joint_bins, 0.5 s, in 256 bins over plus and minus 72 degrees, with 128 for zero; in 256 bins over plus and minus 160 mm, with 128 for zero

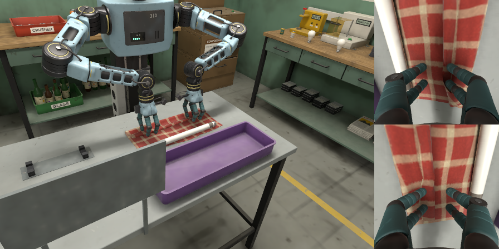R joints 74 43 -104 117 60 -73 81, 393 -124 29, 13 0 -99, 99 1 13, 36, tips 19 -26 131, 19 26 131, -19 26 131, -19 -26 131. L joints 79 39 -108 116 62 -71 84, 393 107 31, 13 0 -99, -99 0 -13, 36, tips 18 26 131, 19 -26 131, -19 -26 131, -19 26 131. Torso joints 719. Base. Camera 1205 -506 673, -67 48 -56, 54 84 6

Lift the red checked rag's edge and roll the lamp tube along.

128 130 124 136 123 128 135 82 128 128 128 128 128 128 128 128 128 128 128 128 127 129 125 135 123 127 135 83 128 128 128 128 128 128 128 128 128 128 128 128 128 128 128 128
